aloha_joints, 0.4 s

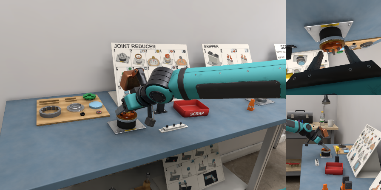R joints -27 -29 135 -32 31 43, 487 148 919, 74 7 -67, -9 100 0, 69. Camera -116 491 1258, 77 -52 -37, -53 -84 8
[-0.473, -0.502, 2.364, -0.561, 0.548, 0.749, 0.63]

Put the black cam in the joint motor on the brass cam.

[-0.493, -0.479, 2.276, -0.530, 0.657, 0.751, 0.63]
